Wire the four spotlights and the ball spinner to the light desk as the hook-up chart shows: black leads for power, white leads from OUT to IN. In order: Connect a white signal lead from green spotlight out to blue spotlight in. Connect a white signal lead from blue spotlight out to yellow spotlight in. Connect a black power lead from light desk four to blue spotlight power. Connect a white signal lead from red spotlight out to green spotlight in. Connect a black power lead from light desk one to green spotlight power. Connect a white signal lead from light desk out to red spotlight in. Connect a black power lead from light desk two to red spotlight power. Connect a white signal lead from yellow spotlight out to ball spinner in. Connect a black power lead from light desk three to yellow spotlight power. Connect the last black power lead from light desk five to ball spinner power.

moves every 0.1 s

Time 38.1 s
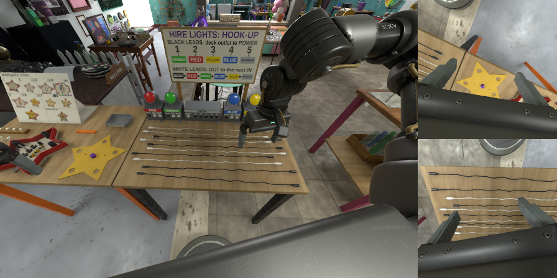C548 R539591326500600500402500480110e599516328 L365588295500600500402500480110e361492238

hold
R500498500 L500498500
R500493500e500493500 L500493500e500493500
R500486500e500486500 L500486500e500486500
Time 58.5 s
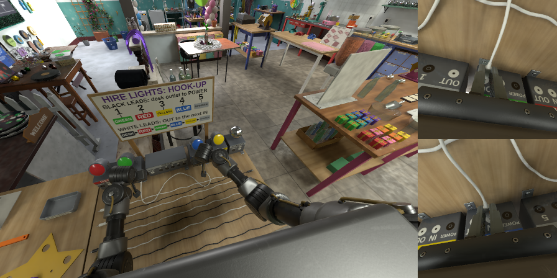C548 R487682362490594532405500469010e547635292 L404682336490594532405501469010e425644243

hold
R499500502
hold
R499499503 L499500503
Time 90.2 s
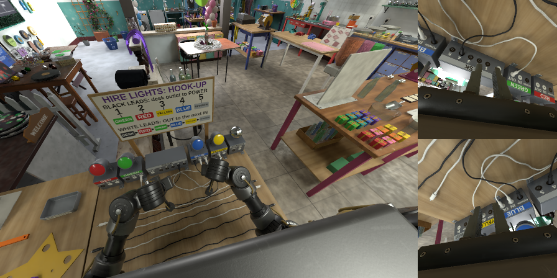C548 R503658336496589545400493505021e555644268 L444658322485582555411513457021e420645236

B500500522
L499500499 B500500538
B500500552
R498500499 L498500499 B500500562
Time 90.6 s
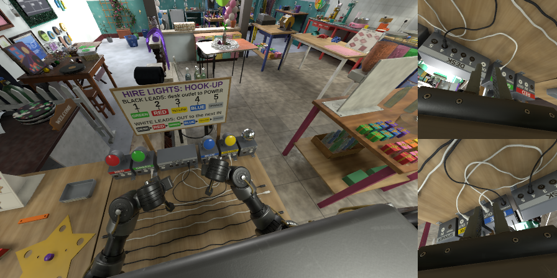C548 R503658336496589545400493505021e556644267 L444658321485582555411513457021e420645237

B500500569
B500500572
R500500500 B500500570
B500500565
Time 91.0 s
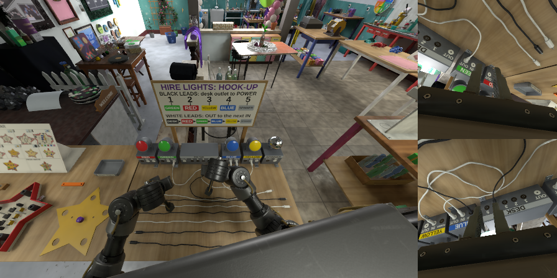C548 R503658336496589545400493505021e556644267 L444658321485582555411513457021e420645237

B500500557
B500500546
B500500531
R502500500 B500500515
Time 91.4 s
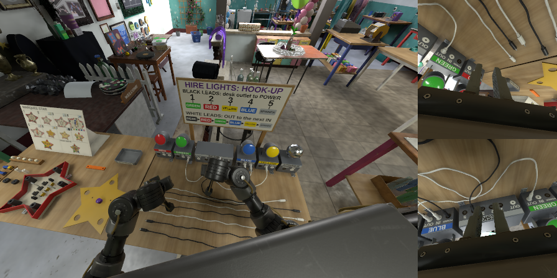C548 R503658336496589546400493505021e555644268 L444658321485582555411513457021e420645236

L502500501
R502500500
hold
hold
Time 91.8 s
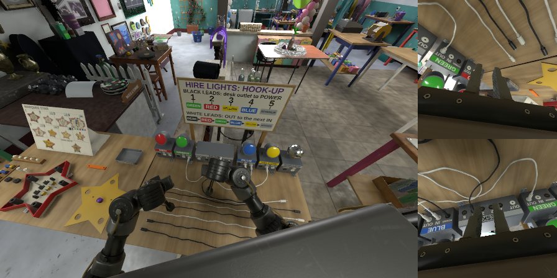C548 R503658336496589545400493505021e554644268 L444658322485582555411513457021e420645235

hold
R506501498500503500500 L498501500500499500500
R513503497500506500500 L497502502499497500500
R524505494500510501500 L495504503498494499500
